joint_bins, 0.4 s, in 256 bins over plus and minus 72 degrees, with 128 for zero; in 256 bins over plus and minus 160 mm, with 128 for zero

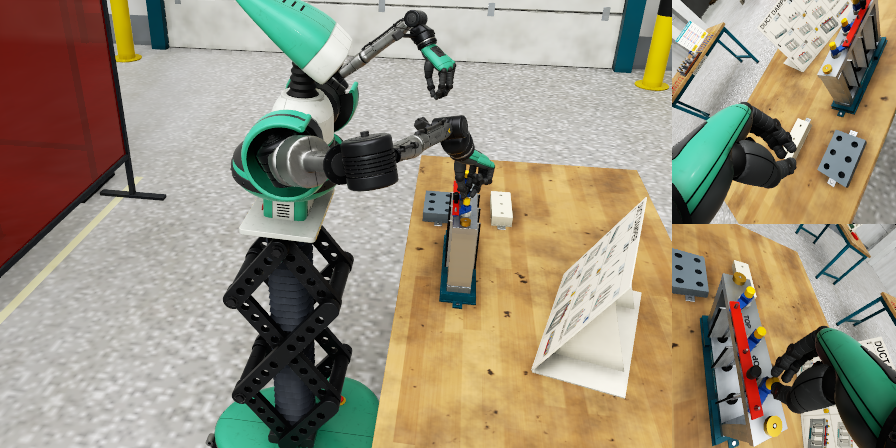R joints 119 46 -109 120 91 -47 28, 417 -22 268, 0 1 -100, 64 77 0, 4, tips 15 36 124, 24 55 126, 6 57 125, -10 40 66, -22 39 60. L joints 146 110 -105 115 106 -96 -21, 315 429 357, -1 0 -100, -82 58 1, 4, tips 15 -38 124, 24 -56 125, 6 -57 125, -10 -41 66, -21 -39 59. Torso joints 344. Base. Camera 359 -1555 1012, -15 86 -49, 99 17 0

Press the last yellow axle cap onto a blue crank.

127 128 127 128 126 129 129 0 128 132 128 128 125 128 128 124 128 128 128 128 128 128 128 128 128 128 128 128 128 128 10 128 128 128 128 128 128 128 128 128 128 128 128 128 128 128 128 128 128 128
